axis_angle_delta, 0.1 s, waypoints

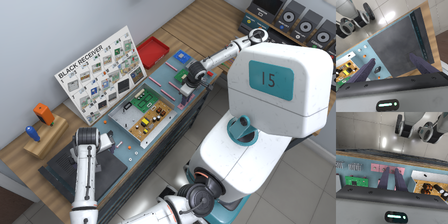R 368 -207 37, 0 0 -100, -5 100 0, 19. L 428 328 144, 8 -2 -100, 30 95 0, 128. Base. Camera 108 455 1109, 23 -44 -87, -75 -65 14

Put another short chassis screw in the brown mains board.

right position: 0.0 0.0 0.0; rotation: 0.86 0.51 -0.09 0.2; gripper: 0.0
left position: 0.0 0.0 0.1; rotation: 0.10 -0.99 0.06 0.5
base: 0.0 0.1 0.0
